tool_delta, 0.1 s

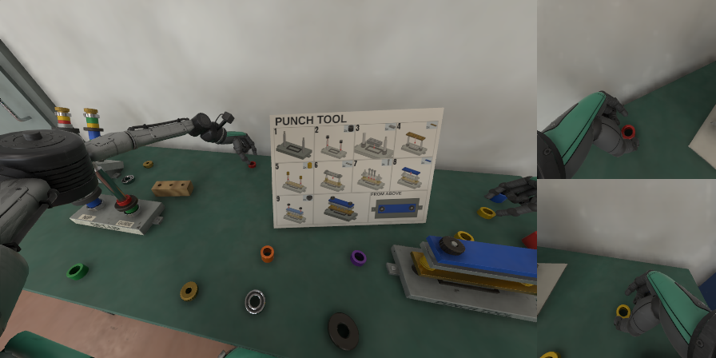R 603 398 312, -47 86 18, 35 0 94, 29, tips 15 16 124, 15 77 125, 6 44 75, -10 40 66, -22 39 59. L -81 398 567, 47 86 -19, -36 -1 -93, 29, tips 15 -16 125, 15 -77 125, 7 -43 74, -10 -40 66, -22 -39 60. Base. Head 13 33. Camera 445, -3 67 74, 100 4 0

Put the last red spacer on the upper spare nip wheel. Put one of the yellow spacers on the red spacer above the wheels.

R495500507500500500495t500505500i500495500m500500500r500500500l500500500 L496500507500500500494t500494500i500505500m500499499r500500500l501500499
